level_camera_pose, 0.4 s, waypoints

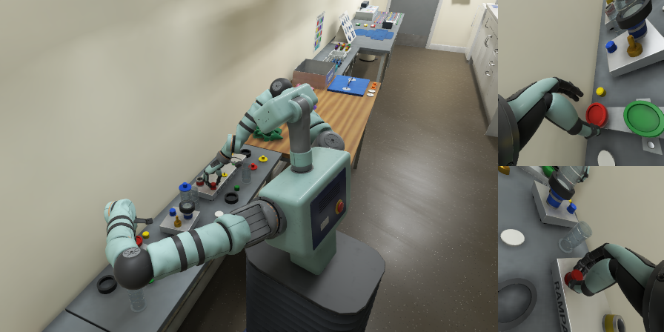R -139 899 1199, 0 100 0, -96 0 -28, 16, tips 12 23 104, 18 52 106, 3 52 105. L -383 875 880, 0 100 0, 28 0 -96, 62, tips 13 -2 104, 18 -77 105, 3 -77 105. Base. Camera 1764, 1 56 83, 100 -2 0
R465725550500600500404500472016t500500500i500500500m500500500 L404719470500600500528500404062t500500500i500500500m500500500 B500500500

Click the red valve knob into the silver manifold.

R466725550500600500404500472001t504524492i499482493m501492497 Li500501500m500499500
